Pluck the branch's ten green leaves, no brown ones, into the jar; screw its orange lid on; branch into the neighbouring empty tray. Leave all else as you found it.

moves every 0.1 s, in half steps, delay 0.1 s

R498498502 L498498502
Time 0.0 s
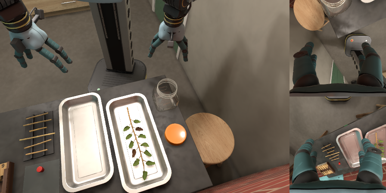C559 R423606346500600500599500485112t519434631i519566631m481566631r481434631e369563399 L522623373500600500401500515112t519566631i519434631m481434631r481566631e568581433

R496498503
R495498505 L494498503 B500501501
R493500505 L492498503 B501502501
R489500508 L491498505 B502503501
R485500508 L487500506 B502504502
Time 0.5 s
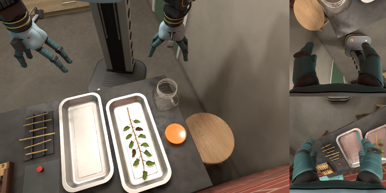C559 R423606346500600500599500485112t519434631i519566631m481566631r481434631e369563399 L522623373500600500401500515112t519566631i519434631m481434631r481566631e569580433

R481500511500502500500 L483500507500502500500 B502505503
R478498514 L479498507 B503506503
R476498516 L477498510 B503507503
R472498515500502500500 L475498508500502500500 B504508504
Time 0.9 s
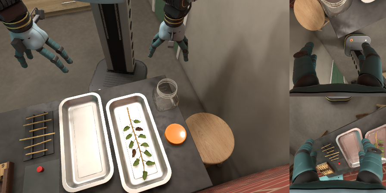C559 R424606346500600500599500485112t519434631i519566631m481566631r481434631e368563398 L522623373500600500401500515112t519566631i519434631m481434631r481566631e571580431

R468500517500502500500 L471500511 B504508505
R465498520500504500500 L469498511500504500500 B505509505
R463500522 L465498511 B505510505
R461498524500504500500 L463498512500504500500 B505511506
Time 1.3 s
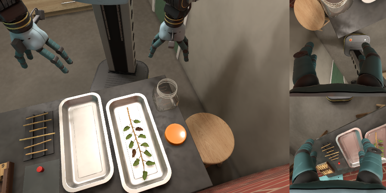C559 R424606345500600500599500485112t519434631i519566631m481566631r481434631e367564396 L523623373500600500401500515112t519566631i519434631m481434631r481566631e574577429

R459500525 L461500512 B505511507
R455498525500504500500 L457498513500504500500 B506512507
R451498526 L455498513 B506513507
R449500526502504500500e455496525 L454498513500504500500 B506514507
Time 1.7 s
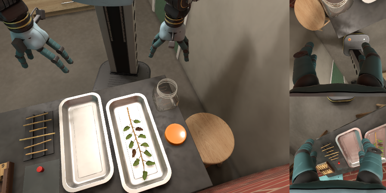C559 R424606346500600499599500485112t519434631i519566631m481566631r481434631e366564394 L523623373500600500401500515112t519566631i519434631m481434631r481566631e578574425

R450500528e454498527 L454500515 B506514507
R448498530500504500500 L452498518498504502500 B507514507
R446498531500504500500 L450498518500504502500 B507515508
R442500531500504500500 L448498516500506502500 B507515508
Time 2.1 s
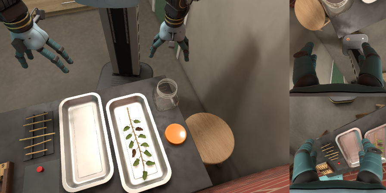C559 R424606345500600499599500485112t519434631i519566631m481566631r481434631e365564393 L523623373500600500401500515112t519566631i519434631m481434631r481566631e583569420

R442500531502504500500 L448498514 B507515509
R442500533502504500500 L446498517500504500500 B508516509
R442498533502504500500 L446498517498504500500e474466462 B508516509
R442498531500504502500 L446500517500504500500e473470460 B508516508
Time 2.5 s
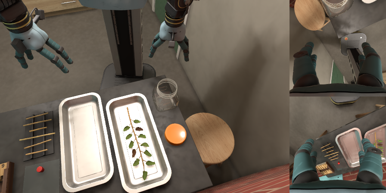C559 R424606345501600500599499486112t519434631i519566631m481566631r481434631e365565392 L523623373500600500401500515112t519566631i519434631m481434631r481566631e587562414

R442498531500506502500 L446500517500504500500 B507516508
R440498534 L444500517500506502500 B507516508
R442500533500506500500 L446500519 B507516509
R442500533 L446498519500504502500 B508516509
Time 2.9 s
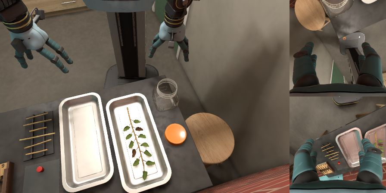C559 R424606345500600500599500485112t519434631i519566631m481566631r481434631e366567393 L523623373500600500401500515112t519566631i519434631m481434631r481566631e590557406

R442500531500504500500 L448498516500504500500 B508515508
R444500531502504500500 L450500516500504500500 B507515508
R444500531502504500500e467502546 L450500516500504500500 B507515508
R446498531500504502500 L450500518500504502500 B507515508
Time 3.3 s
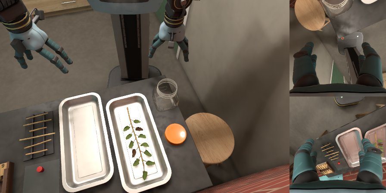C559 R424606345501600500599499485112t519434631i519566631m481566631r481434631e367568394 L523623372501600500401501514112t519566631i519434631m481434631r481566631e592551399

R450498530500504502500 L452498516500504502500 B507514507
R452500528 L454500513500504502500e463484467 B506513507
R452498528500504500500 L455498513500504500500e465486469 B506513507
R454498527500504500500 L458500515500504500500 B506513507
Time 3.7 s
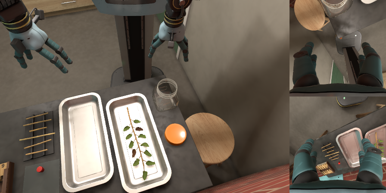C559 R424606345500600500599500485112t519434631i519566631m481566631r481434631e369569396 L522623373500600500401500515112t519566631i519434631m481434631r481566631e593547393

R457498525 L460500514498504500500 B506512507
R461500522502504500500 L463500512498504502500 B505511506
R461500522 L463498512 B505510506
R463500522500504500500 L465498511500502502500 B505510505
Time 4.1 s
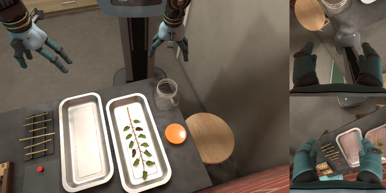C559 R423606345500600500599500485112t519434631i519566631m481566631r481434631e371571398 L522623373500600500401500515112t519566631i519434631m481434631r481566631e593545388

R467498519 L469500511500502500500 B505509505
R470498517 L473500508 B504508504
R474498516500502502500 L477500510500502500500 B503507504
R476498516 L479500509 B503506503
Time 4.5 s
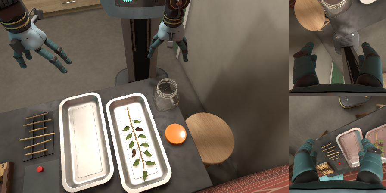C559 R423606345500600500599500485112t519434631i519566631m481566631r481434631e373572400 L522623372500600500401500514112t519566631i519434631m481434631r481566631e593543385

R482498513500502500500 L481500509500502502500 B502505503
R485500510500502500500 L485500506e488504488 B502504502
R487500508 L488498504500502500500e492508487 B502504502
R491500507 L492498503
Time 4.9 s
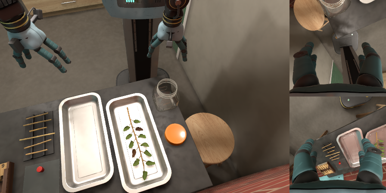C559 R422606346500600500599500485112t519434631i519566631m481566631r481434631e375573401 L521623373500600500401500515112t519566631i519434631m481434631r481566631e592542383

R495498505 L496500503
hold
hold
hold
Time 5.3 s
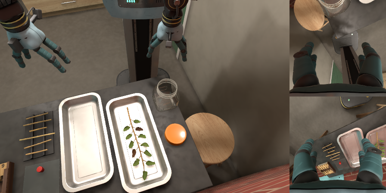C559 R422606346500600500599500485112t519434631i519566631m481566631r481434631e375573402 L521623373500600500401500515112t519566631i519434631m481434631r481566631e592542382

hold
hold
hold
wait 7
R516498498500498500500t500502500i500498500m500498500r500502500 L509488495t500498500i500502500m500502500r500498500
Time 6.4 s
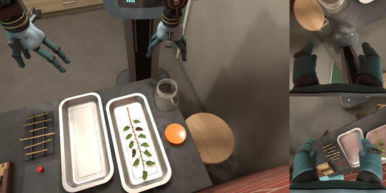C559 R422606346500600500599500485112t519434631i519566631m481566631r481434631e375573402 L521623373500600500401500515112t519566631i519434631m481434631r481566631e592543382

R531498493500496500500t500512500i500488500m500488500r500512500 L518476485t500488500i500512500m500512500r500488500
R548498486500494500500 L529464475
R560498484500492500500t500511500i500489500m500489500r500511500 L535458468t500489500i500511500m500511500r500489500
R566500482500490500500t500511499i500490499m500490499r500510499 L537454464t500489500i500511500m500511500r500489500
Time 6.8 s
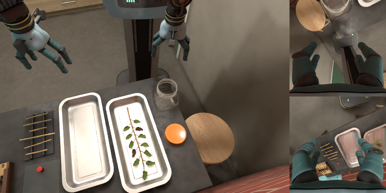C559 R428606344500600500599500488092t519446631i519555632m481555632r481445632e377572397 L524618369500600500401500515093t519554631i519445631m481445631r481555631e596543385

R568500481500490500500t500511498i500489500m500489500r500511500 L539452464t500489500i500511500m500511500r500489500
R568500481498490500500t500511493i500489495m500489495r500511495 L539450464t500489500i500511500m500511500r500489500
R568498481498490500500t500515485i500488488m500488488r500512488 L539452464t500489500i500511500m500511500r500489500e528508522
R566498482498490500500t500515483i500485483m500485483r500515483 L541454463490506498500t500489500i500511500m500511500r500489500e526506522
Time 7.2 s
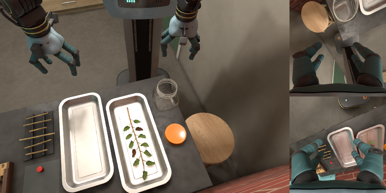C559 R437606341500600500600500493069t519458627i519544630m481544630r481456630e380571390 L530612364500600500401500515072t519543631i519455631m481455631r481545631e600543388

R566500480500492498500t500513486i500486484m500486484r500514484 L541458463481512495500t500489500i500511500m500511500r500489500e526504526
R566502480500492498500t500509491i500488488m500488488r500512488 L545460463471516494500t500488500i500511500m500511500r500489500
R566504482500490498500t500509495i500491492m500491492r500509492 L545462463467518493500t500488500i500512500m500512500r500488500
R566508482500490500500t500509497i500491495m500491495r500509495e541490453 L547466462465518493500t500488500i500512500m500512500r500488500
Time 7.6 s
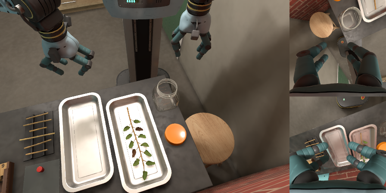C559 R448606338500600500600500498038t519474611i519528613m481528613r481472613e386569381 L536605357502599489402504521046t519529632i519467632m481467632r481533632e605544393

R566514482500490500500t500509499i500491497m500491497r500509497e544490455 L549470462467518493500t500494499i500512499m500512499r500488499
R564520482500490500500t500505500i500491499m500491499r500509499 L550472460467520493500t500495499i500506499m500506499r500494499
R562524482498490498500t500503500i500494499m500494499r500506499 L550476460467520493500
R556532483498490498500t500502499i500498499m500498499r500502499 L550478460465520493500t500492498i500509497m500509497r500491497
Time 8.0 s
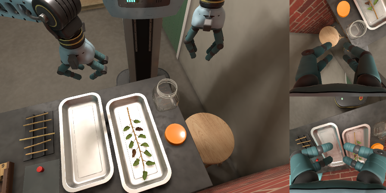C559 R459609334500600501600500503019t519483609i519518609m481518609r481482609e394568374 L544600350503596471405512530026t519520631i519479631m481479631r481521631e611545400

R554536485498492498500t500506497i500493496m500493496r500507496 L550480460465518493500t500499500i500502500m500502500r500498500
R550542486500492500500t500502499i500497499m500497499r500503499 L552482459465518493500t500494498i500511497m500511497r500489497
R546546487500490500500t500504497i500493496m500493496r500507496 L554484459465518493500t500503501i500498501m500498501r500502501
R543550489500490500500t500497502i500502502m500502502r500498502 L554486459465520493500i500498501m500498501r500502501
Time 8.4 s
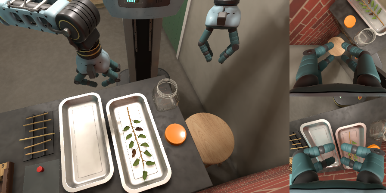C559 R467615332500600500600500508010t519487607i519513607m481513607r481487607e400569368 L553597343502588452410522537014t519515630i519485629m481485629r481515629e617551407

R541552490498490498500 L554488459465520493500
R537554490498490498500 L554488459464520491500t500502501
R533556491498490498500 L554488459465518493500
R533558491500490500500 L552488459465518493500
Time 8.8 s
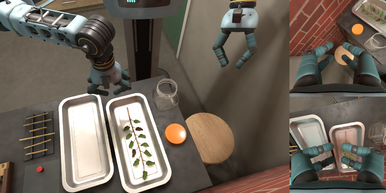C559 R474623330500600500599500514014t519485609i519515609m481515609r481485609e405572364 L562594335499577436415533541021t519519631i519482631m481482631r481518631e623561415

R499494504500500500500 L500498502500500500500
R491474507
L500498502
hold
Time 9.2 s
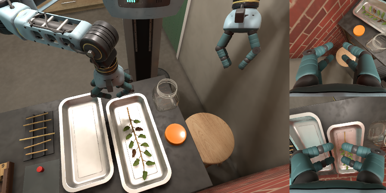C559 R475625329500600500599500515015t519484609i519515609m481515609r481485609e407574363 L562594335498576435415533541022t519519631i519481631m481481631r481519631e624562416

hold
hold
R502498502 B500499500
R509498503 B500497500
R515500504 B500493500
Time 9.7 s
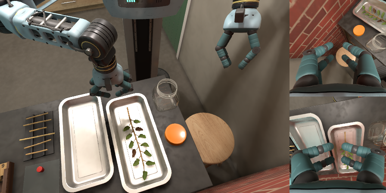C559 R475624329500600500599500515015t519484609i519515609m481515609r481485609e406574363 L562594335498576436415533541022t519519631i519481631m481481631r481519631e624562416

R519500503 B500490499
R523500503 B500488499
R529500502 B500487500
R535498503 B500486501
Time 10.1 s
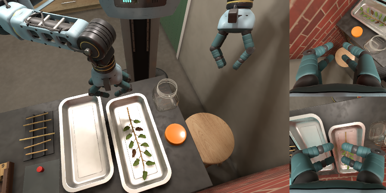C559 R474624329500600500599500515015t519484609i519515609m481515609r481484609e405574361 L557594335498576436415533542022t519519631i519481631m481481631r481519631e618562416

R539498504 B500485500
R537498504 B500485500
R535500505 B500486500
R531500505e527496490 B500487500
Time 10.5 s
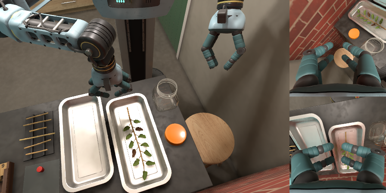C559 R474624329500600500599500515015t519484609i519515609m481515609r481484609e404574359 L551594334498576436415533541022t519519631i519481631m481481631r481519631e612562416

R529500504e523492492 B500489500
R525498502 B500491500
R519498503 B500494500
hold
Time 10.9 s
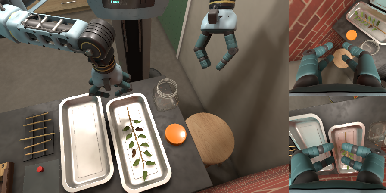C559 R474624329500600500599500515015t519484609i519515609m481515609r481484609e403573358 L547594334498576436415533542022t519519631i519481631m481481631r481519631e609563416

hold
hold
hold
hold
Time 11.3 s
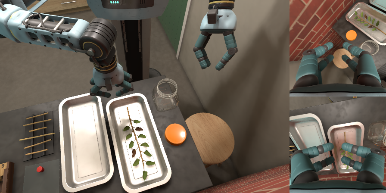C559 R475624330500600500599500515015t519484609i519515609m481515609r481484609e404573357 L547594334498576436415533542022t519519631i519481631m481481631r481519631e608563416

hold
R506516499500498500500 L513496490490506498500
R515536496500494500500 L529492475477512495500
R527556492500492500500 L544490461465518493500
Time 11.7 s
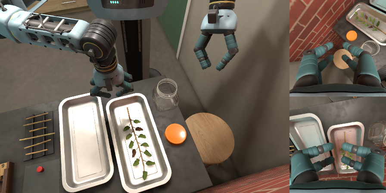C559 R475625329500600500599500515015t519484609i519515609m481515609r481484609e404573357 L548594333498575434416535542022t519519631i519481631m481481631r481519631e608563416

R535568489498490500500 L555486451454522493500
R537574488498488500500 L560484446450524494500
R537574488498488498500 L562484446450524494500
R531564491498490498500 L556488455456520493500
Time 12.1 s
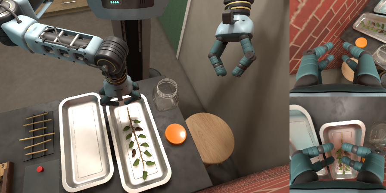C559 R481636327499600500598501521015t519484609i519516609m481516609r481484609e409578355 L557592325491557419423547542022t519519631i519481631m481481631r481519631e611575424

R523552494500492498500 L543490465465516493500
R514532496 L527494480477510495500
L513496490488504498500
hold
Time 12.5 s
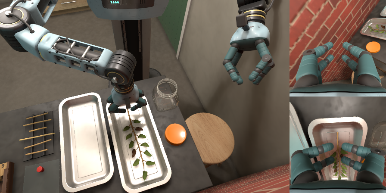C559 R485644326500600500597500525015t519484609i519516609m481516609r481484609e414582355 L564590319485542411428557539022t519519631i519481631m481481631r481519631e611584431

hold
hold
L496498503
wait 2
R496498503
L498498502
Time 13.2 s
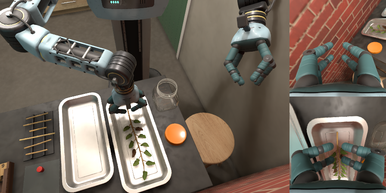C559 R485645326500600500597500525015t519484609i519516609m481516609r481484609e414583355 L564590318485541410428558538022t519519631i519481631m481481631r481519631e611584432

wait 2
R498498502
L500496500498500498500
L507488493491502495500
L518478485485502492500
L532464475474504488500
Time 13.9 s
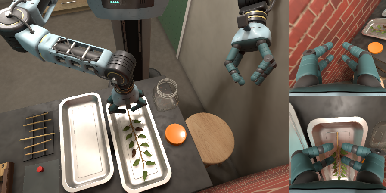C559 R485644326500600500597500525015t519484609i519516609m481516609r481484609e414583355 L564590318485540410428559538022t519519631i519481631m481481631r481519631e611584432

L545452467465504481500e496520501
L557442461456504475500e496530503
L566434457448504468500e496536501
L570430457441506459500e493544493
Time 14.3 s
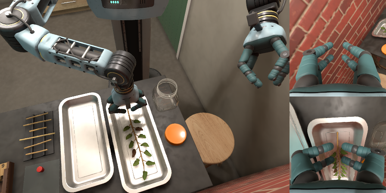C559 R485644326500600500597500525015t519484609i519516609m481516609r481484609e414582355 L571583313486526404435571528022t519519631i519481631m481481631r481519631e611587432

L570430459435506447500e490552487
L563432462430504438500e489554480
L545440467426504429500e485558468
L522452470423504419500
